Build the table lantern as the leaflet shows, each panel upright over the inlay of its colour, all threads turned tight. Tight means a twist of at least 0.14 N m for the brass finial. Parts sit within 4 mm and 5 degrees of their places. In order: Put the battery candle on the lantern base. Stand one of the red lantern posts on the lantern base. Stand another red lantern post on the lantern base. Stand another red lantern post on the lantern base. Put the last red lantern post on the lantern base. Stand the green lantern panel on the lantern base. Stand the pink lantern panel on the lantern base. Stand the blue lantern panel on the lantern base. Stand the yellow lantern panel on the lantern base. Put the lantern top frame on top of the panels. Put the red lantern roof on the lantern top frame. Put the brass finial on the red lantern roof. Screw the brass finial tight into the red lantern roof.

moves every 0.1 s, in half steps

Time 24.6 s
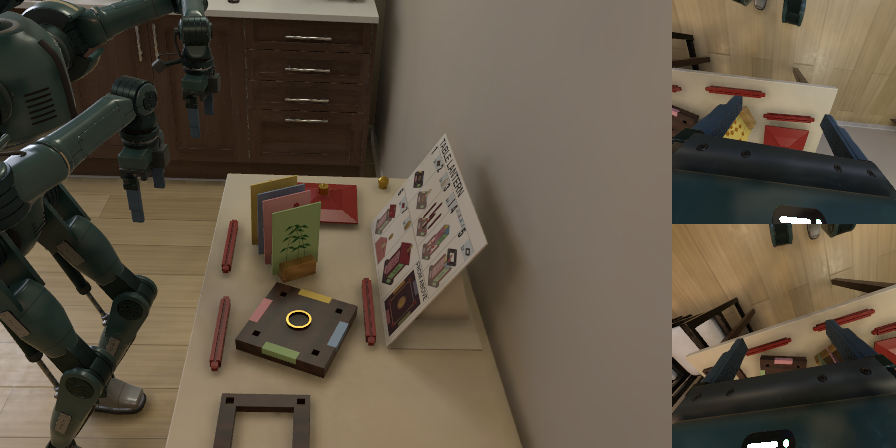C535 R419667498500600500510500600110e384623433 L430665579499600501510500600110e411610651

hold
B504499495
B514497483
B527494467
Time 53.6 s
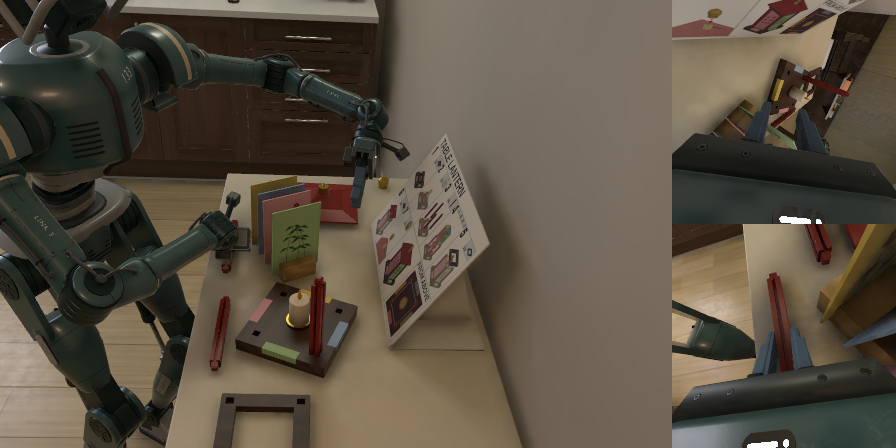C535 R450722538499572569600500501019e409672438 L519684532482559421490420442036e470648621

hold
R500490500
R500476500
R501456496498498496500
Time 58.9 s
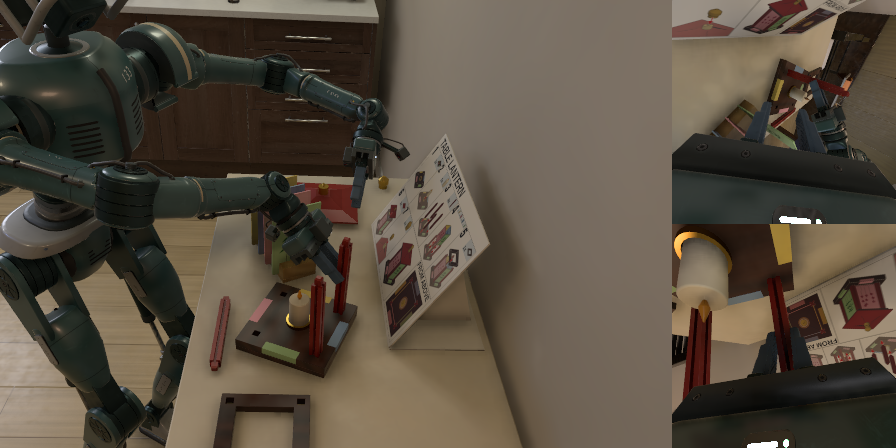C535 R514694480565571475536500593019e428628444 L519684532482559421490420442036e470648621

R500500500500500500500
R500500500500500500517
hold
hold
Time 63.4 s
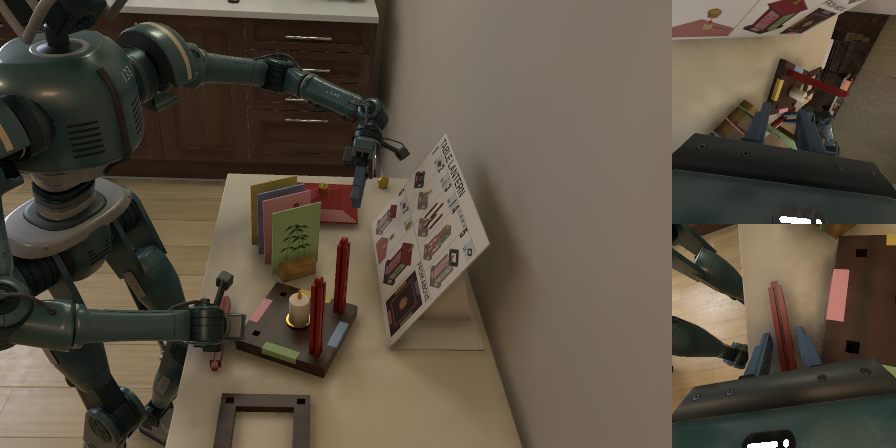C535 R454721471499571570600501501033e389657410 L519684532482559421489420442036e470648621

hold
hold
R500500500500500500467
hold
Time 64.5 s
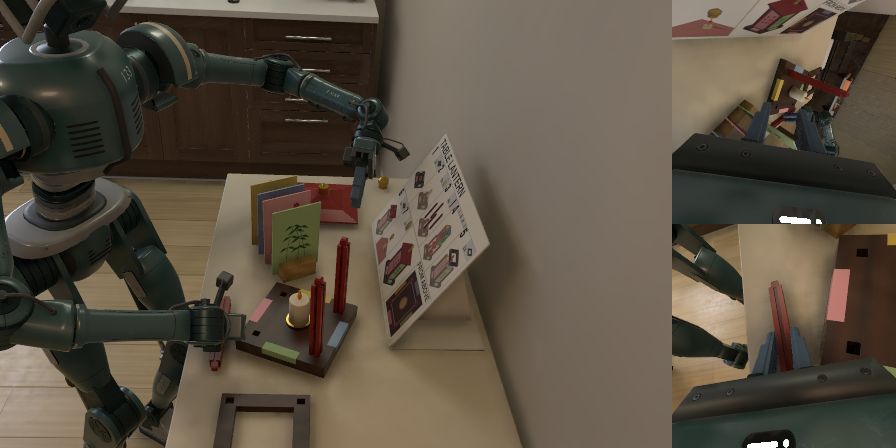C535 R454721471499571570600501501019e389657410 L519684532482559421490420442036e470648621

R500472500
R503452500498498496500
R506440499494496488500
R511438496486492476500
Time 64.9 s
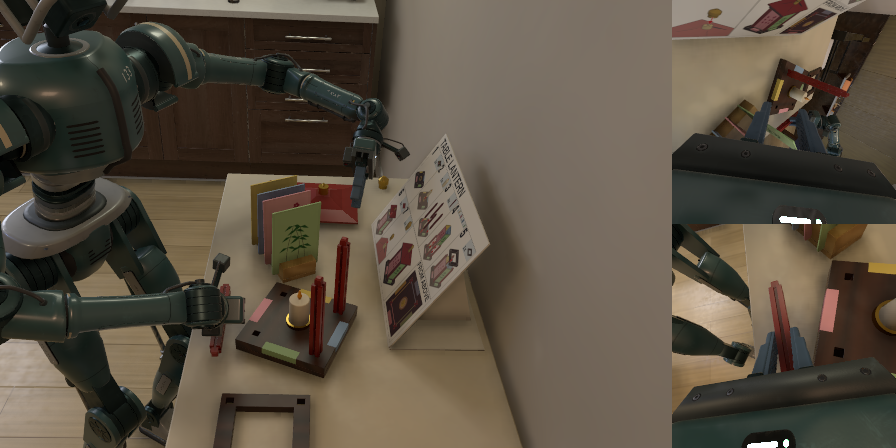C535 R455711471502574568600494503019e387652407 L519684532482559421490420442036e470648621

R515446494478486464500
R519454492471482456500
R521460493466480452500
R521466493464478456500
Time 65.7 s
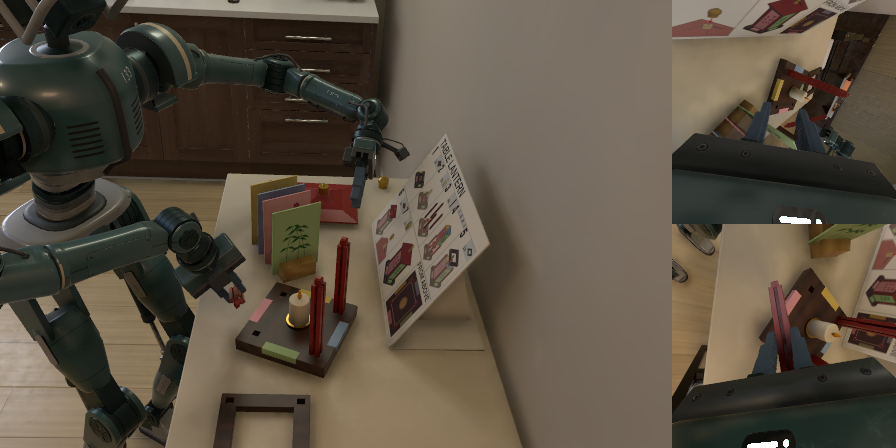C535 R463696468536588531576453546019e387637403 L519684532482559421490420442036e470648621

R519480492454476468500
R520480491451476471500
R522482489450478476500
R520484491449478477500
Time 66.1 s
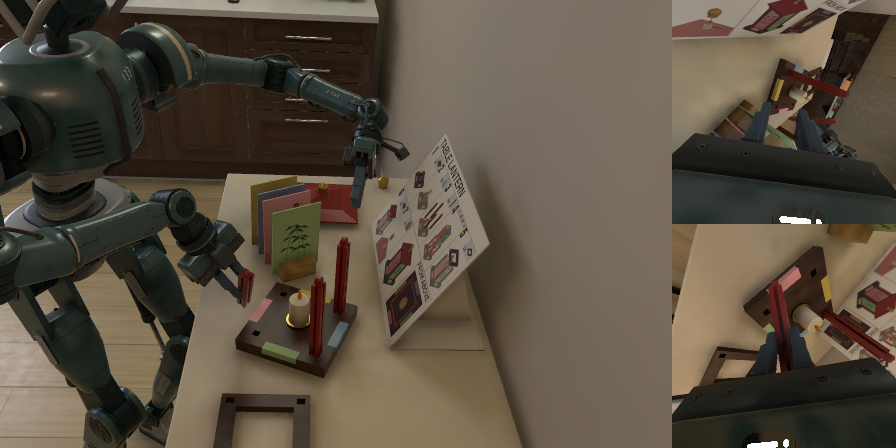C535 R468691466552585504554464576019e393632405 L519684532482559421490420442036e470648621

R518488491447478480500
R519496489444480483500
R518502491446482485500
R513504493459488490500
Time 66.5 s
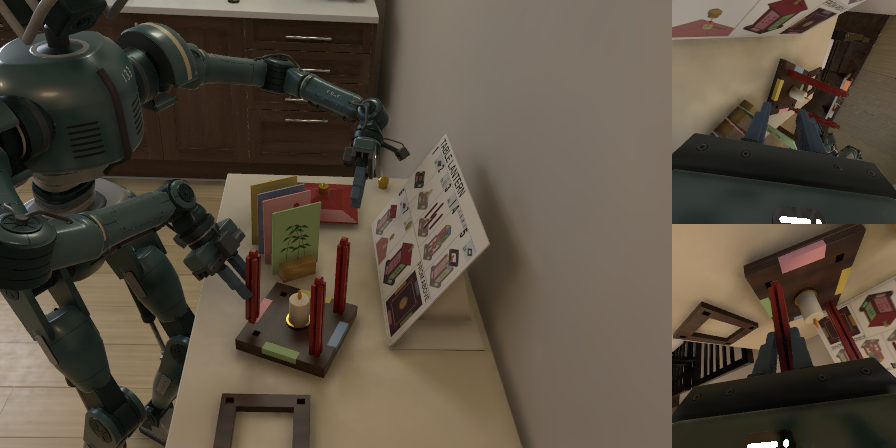C535 R472691464563575480539492592019e402629411 L519684532482559421490420441036e470648621

R508504496474492494500
R504504498487496497500
R501502498
hold
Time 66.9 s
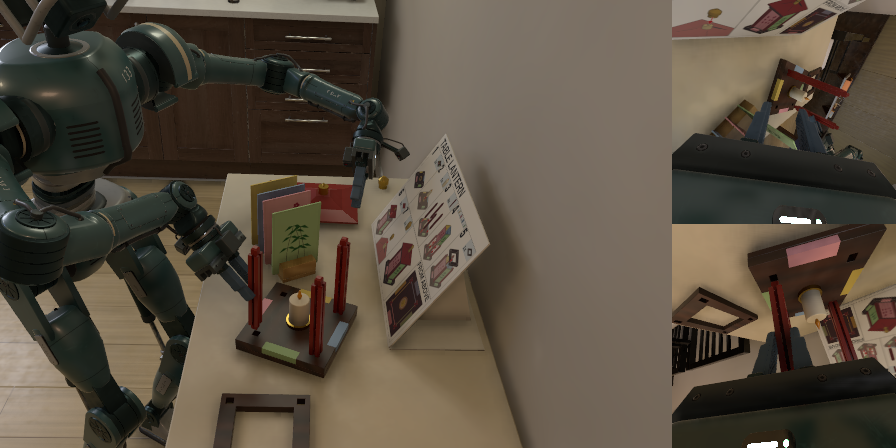C535 R473691463565572475536500593019e405629413 L519684532482559421490420442036e470648621

R498500499500500500500
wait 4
R500502500
R500506500498500499500
R502510501
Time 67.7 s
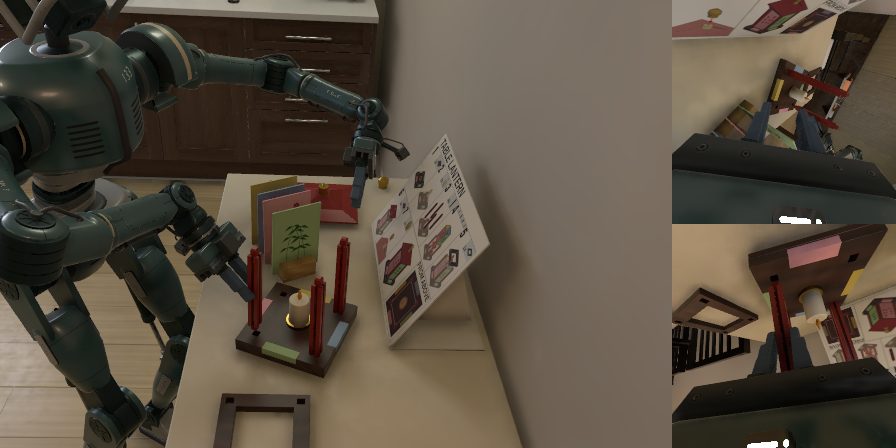C535 R473691463565572475536500593019e405629413 L519684532482559421490420442036e470648621

R502510501498498499500
R500510500
R500510500
R500510500
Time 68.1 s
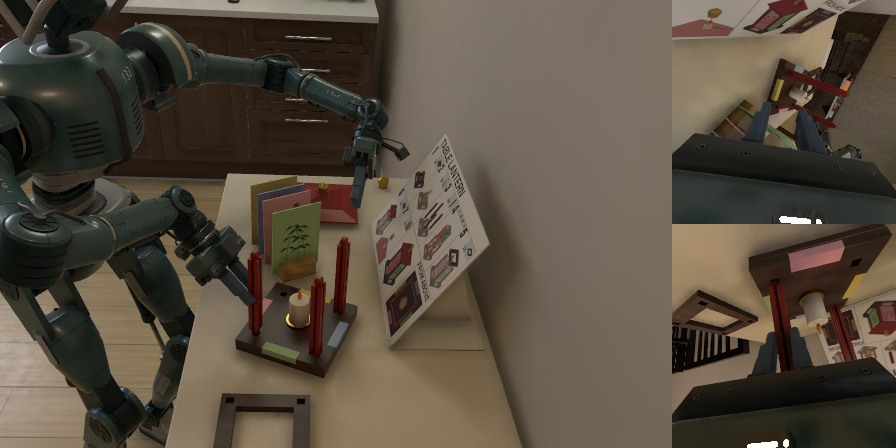C535 R473694463566571474536501593019e405631414 L519684532482559421490420442036e470648621

R500510500
R500512500
R500512500
R500510500
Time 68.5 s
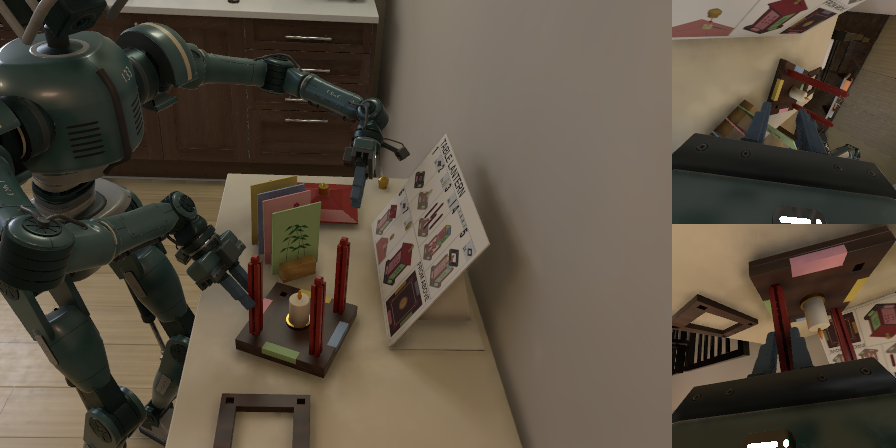C535 R473696463566571474536501593019e406632414 L519684532482559421490420442036e470648621

R500508500
R499506502
R499504502
hold
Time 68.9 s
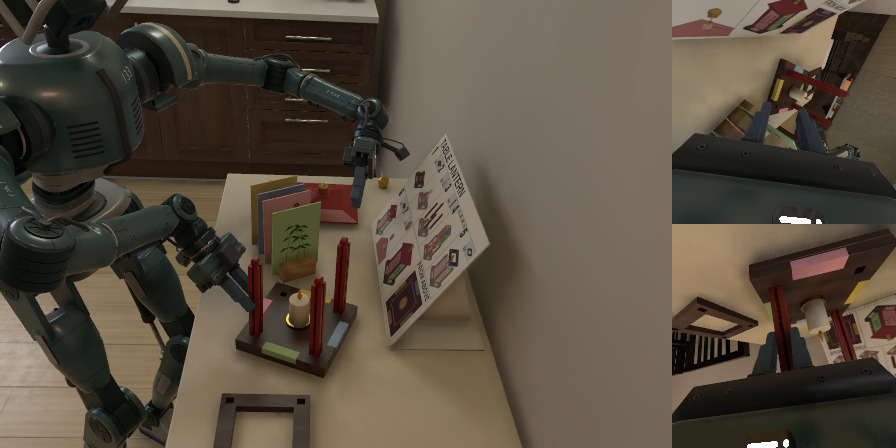C535 R473697463566571474536501593019e406633414 L519684532482559421489420442036e470648621

hold
R500504500502500501517 L489498514501504493510
R497502500 L474496533499510482500
R493490502500500500500 L456496557499518469500
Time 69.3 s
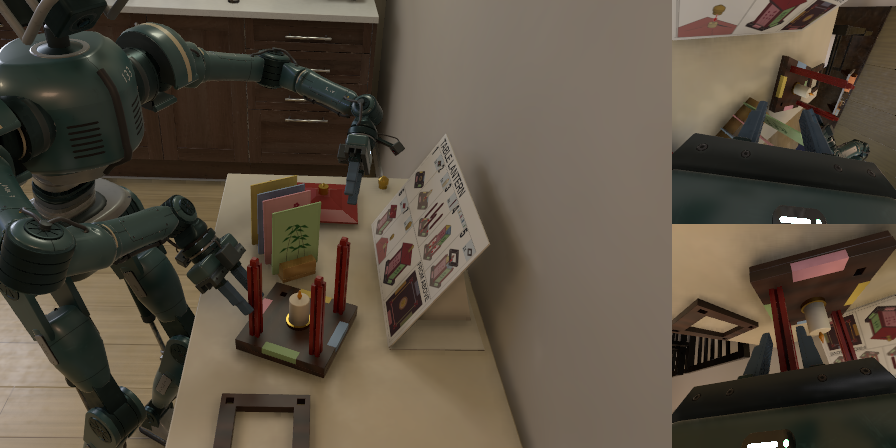C535 R472698463566571475536500593036e406633414 L515684537484561422479421443046e467646625

R485478506 L443500575498524458500
R474462510 L435508584498528455500
R463452511500502500500 L432516584499530453500
R462456500507508503500 L434524583501530454500
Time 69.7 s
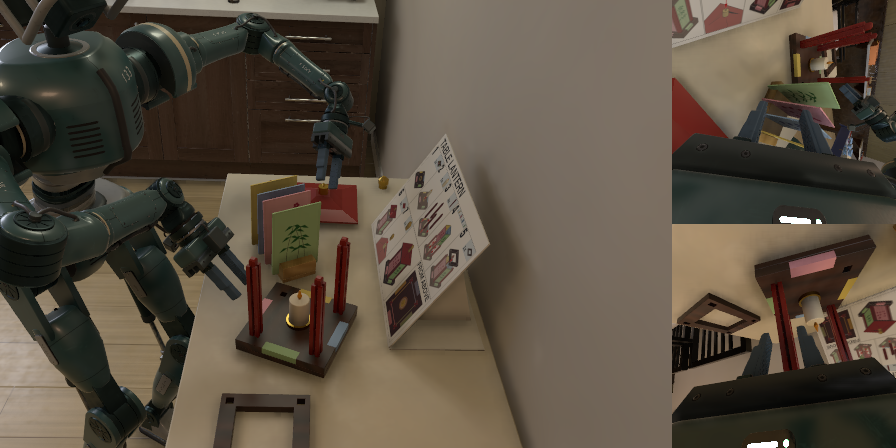C535 R467691465566571474536500593036e405630413 L503685552489564424447431450046e454629640

R467466484515514510500 L435530584501530454500
R474482456524524514500 L435532584501530454500
R487498433530532517500 L436534582502532456500
R511504419533538519500 L436536582504532454500e446460513
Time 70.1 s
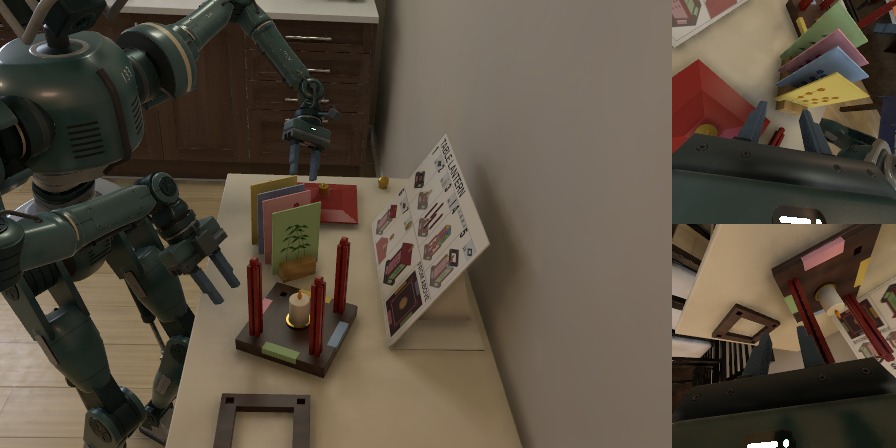C535 R462686455553582478555487583036e394627406 L488693572495567426416458467046e442610644

R531504420533538519500 L438538581505532455500e446472513
R533502424529536515500 L439544579505532458500e447488514
R521502429526532513500 L440550575506530461500e458494510
R511502448518522509500 L446550567505526465500e467502509
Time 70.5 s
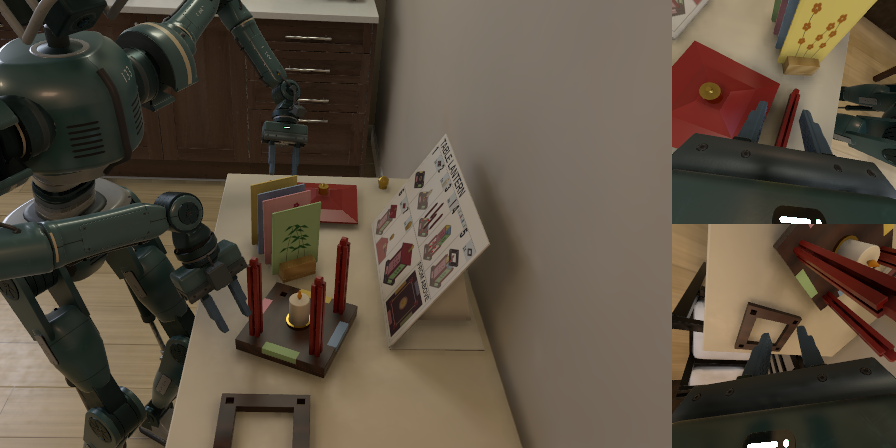C535 R467687439538591485575479562036e387627403 L475702589501570428402487486046e431607647

R505502468509514508500 L455546556504522473500e475510508
R501500486 L471534539504516483500e485512506
L481522523503510490500
L491510511502506494500
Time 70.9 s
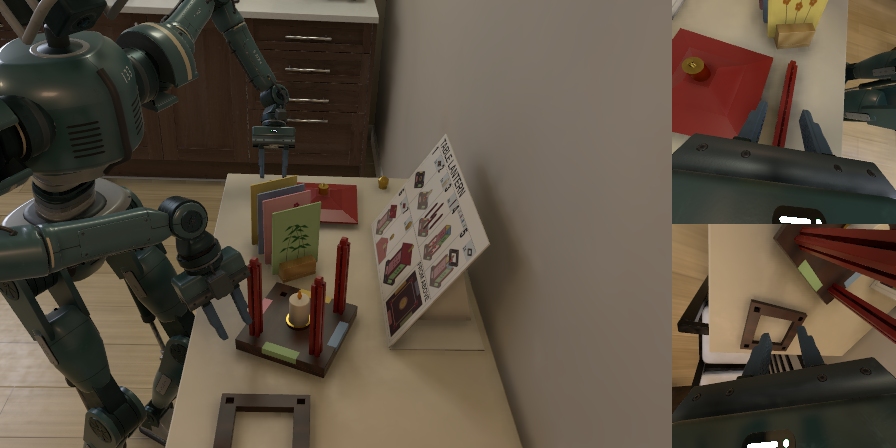C535 R467687436535593486578479559036e386627402 L469709596503571429400499496046e427608648

hold
hold
hold
hold
L498506496
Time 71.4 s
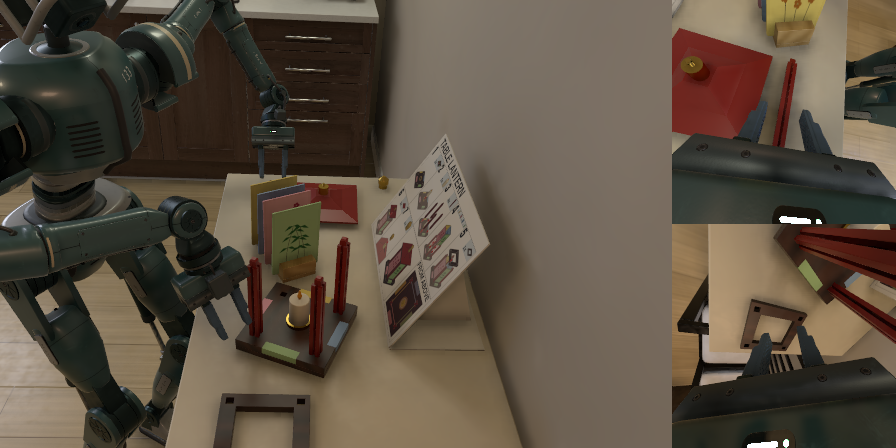C535 R467687436535593486578479559036e386627402 L469709596503571430400500496046e427609648

L498514493
L497524487502500501500
L495532483
L495536481
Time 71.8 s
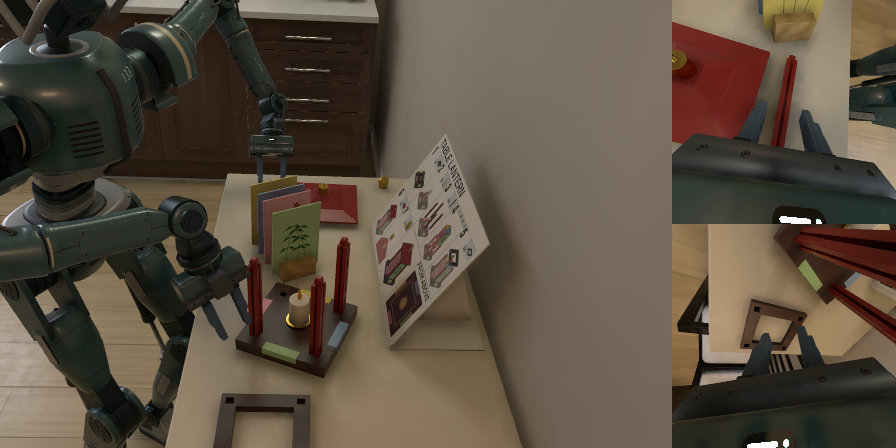C535 R467687436535593486578479559036e386627402 L468714594502571430400499496046e430611648

L498536480
L499532482
L500526484
L500520490
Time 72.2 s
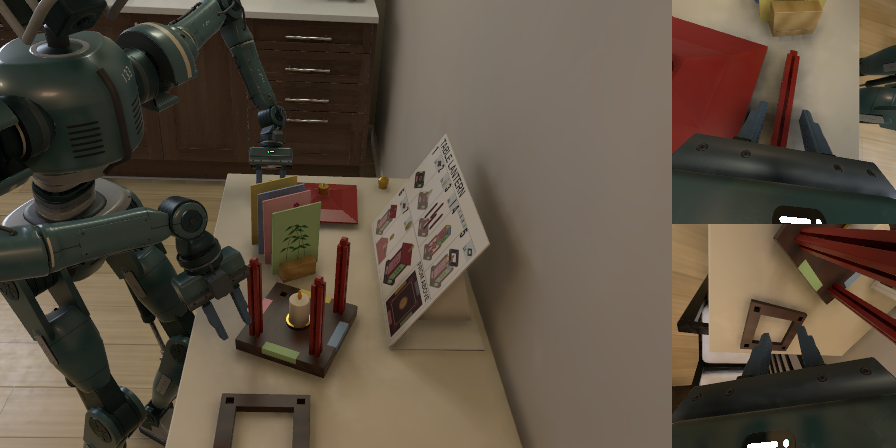C535 R467687436535593486578479559036e386627402 L468721590502571430400499496046e434617648

L499512494
hold
hold
L501500498500500500460
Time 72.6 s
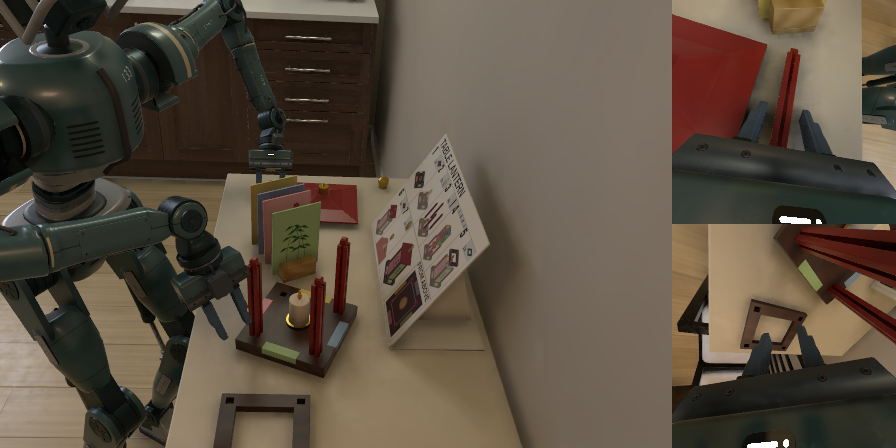C535 R467687436535593486578479559036e386627402 L468722589502572430400499496046e435618648

L500500500500500500460
L500500500500500500460
L500500500500500500465
hold
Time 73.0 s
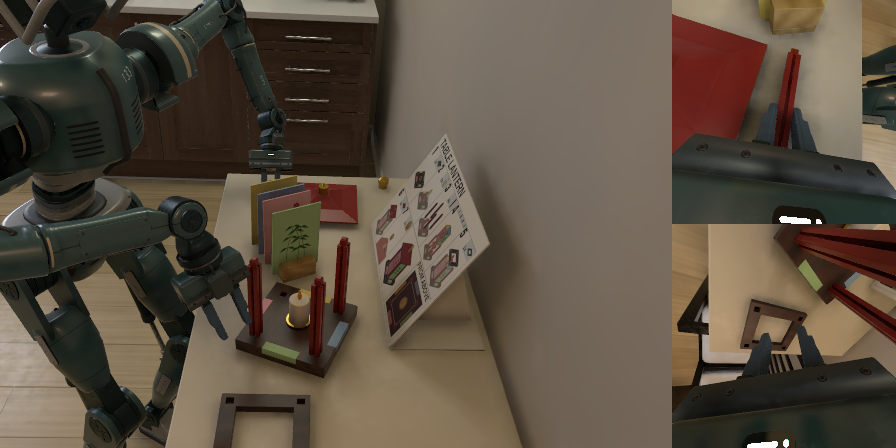C535 R467687436535593486578479559036e386627402 L468722589502571430400499496020e435618648

hold
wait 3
Le489510504
Le478514508
Le475518508
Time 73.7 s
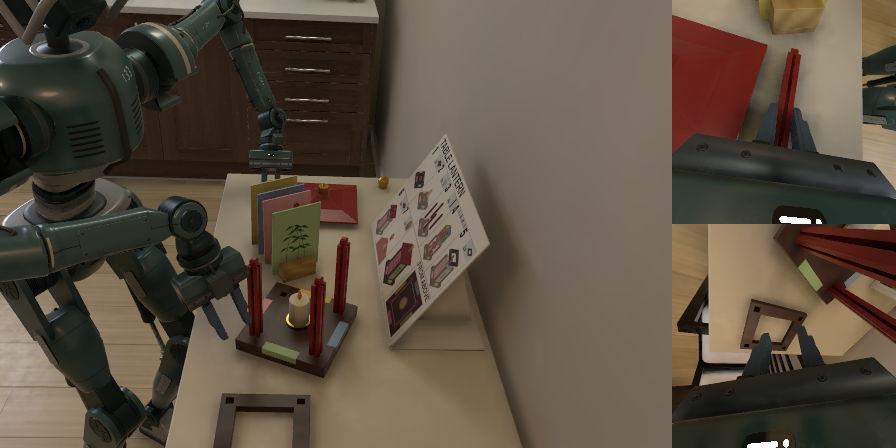C535 R467687436535593486578479559036e386627402 L468722589502572430400499496019e433619649

L499500502e475514508
Le477516507
Le474520507
Le471522507
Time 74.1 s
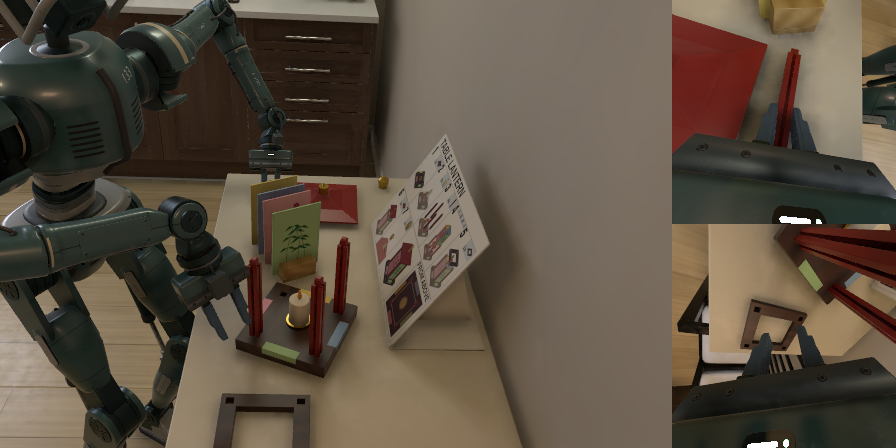C535 R467687436535593486578479559036e386627402 L468722589502571430400499496019e428623650

Le472524506
L502500501e471524507
Re501502498 Le469526503
L500494500e469520503
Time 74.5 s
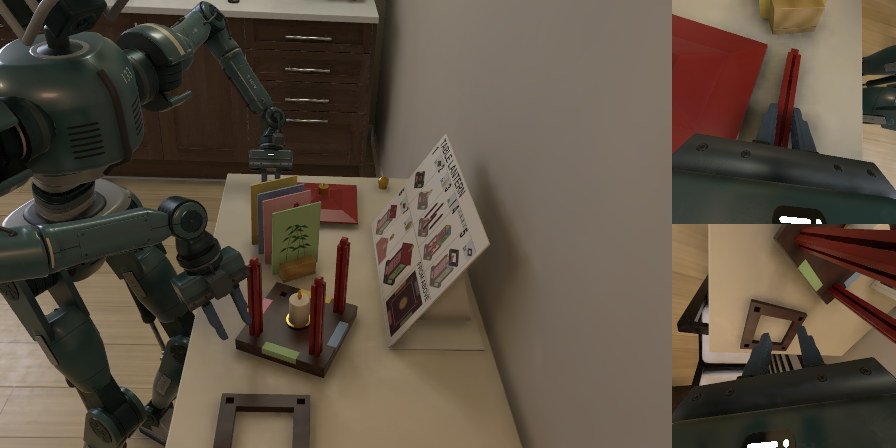C535 R467687436535593486578479559036e386627402 L468722589502571430400499496019e421628651

Re500494500 L500484500e475506503
L498466499501502498500e478490502
Re501498498 L497444497503502497500e468474502
L493426489505504491500
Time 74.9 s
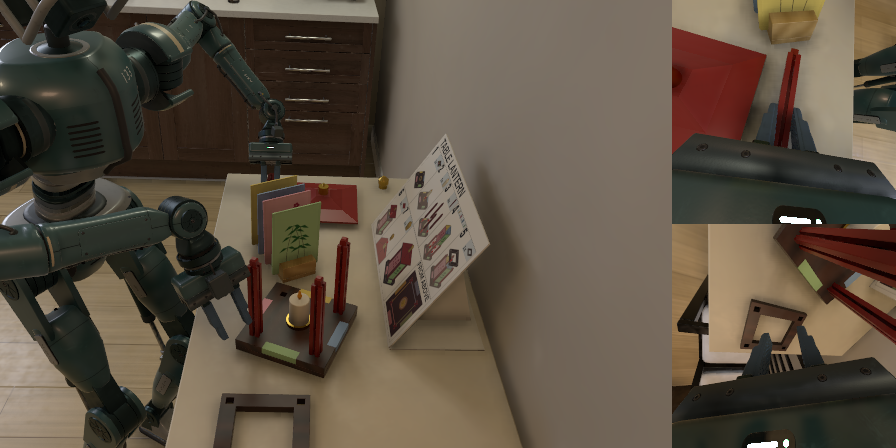C535 R467687436535593486578479559036e386626402 L468715589502572431400501497019e415627652

L487414482509510479500
L483406473513516472500
L484400472512520466500e426456490
L493402474512524463500e434476486
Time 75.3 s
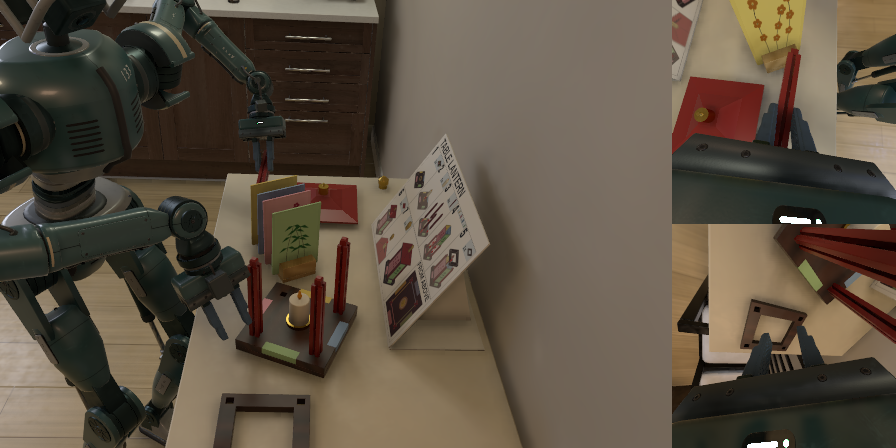C535 R467687436535593486578479559036e386626402 L465695584510577437402520508019e402616651

L510406478511528458500
L529410477509534456500
L543416468510536462500
L548422454511536470500
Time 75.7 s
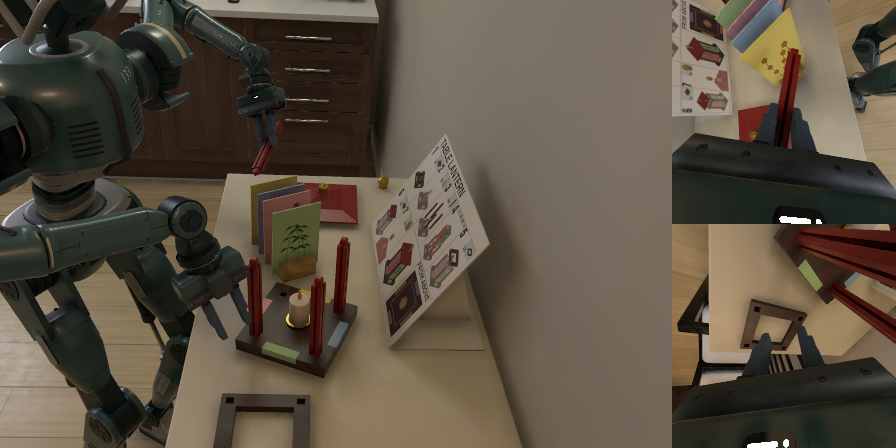C535 R467687436535592486578479559036e386627402 L468678580519578440415544530019e397616650

L540424440511532480500
L530424431513528487500e596512511
L516422429516524490500
L505422430519520489500
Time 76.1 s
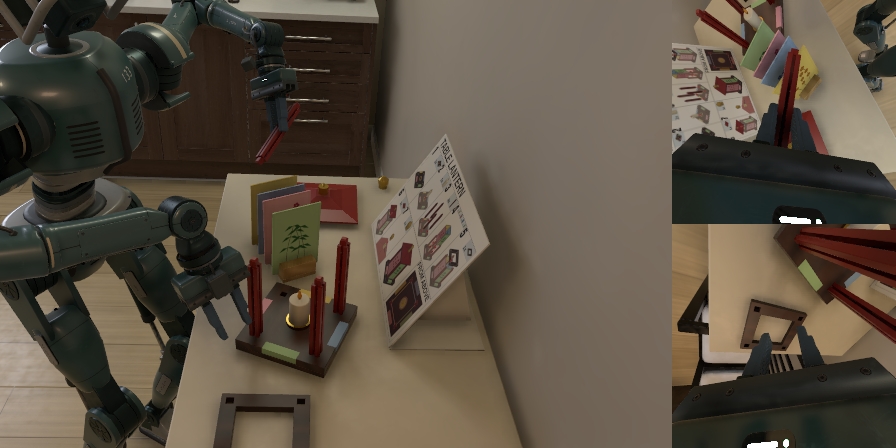C535 R467687436535592486578479559036e386627402 L476659565515582445433550555019e417618651

L494420431520518488500
L487422436524516483500
L481426447526512480500
L475428454529510477500e668526406
